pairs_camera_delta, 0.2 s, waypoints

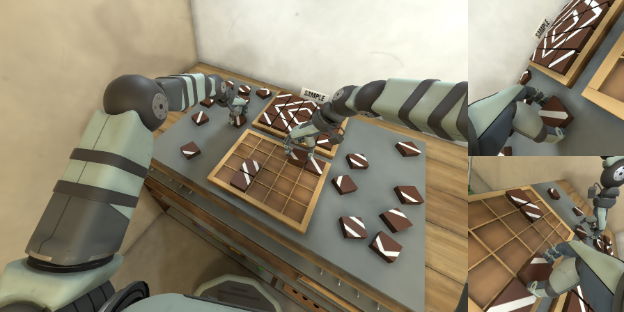R 198 -7 591, 13 77 63, -84 -25 48, 45, tips 13 10 105, 20 68 105, 5 68 105, -8 36 47. L 15 -142 736, 0 62 79, -66 59 -47, 50, tips 13 -6 105, 20 -68 105, 6 -70 105, -9 -34 55. Base. Camera 522, 0 -62 -79

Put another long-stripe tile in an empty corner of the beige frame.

R: position x=-1 y=-1 z=+4 rotation rx=+0.1 ry=+0.0 rz=+0.0 grip=-15 thumb thumb_x=+1 thumb_y=+16 thumb_z=-2 index index_x=-1 index_y=-8 index_z=-1 middle middle_x=+0 middle_y=-8 middle_z=-2 ring ring_x=+0 ring_y=+0 ring_z=+1 | L: position x=+0 y=+0 z=+0 grip=-7 thumb thumb_x=+0 thumb_y=-3 thumb_z=+0 index index_x=+0 index_y=+3 index_z=+0 middle middle_x=+0 middle_y=+5 middle_z=+0 ring ring_x=+0 ring_y=+0 ring_z=-1 | base forward=+0 left=+0 turn_left=+0.0
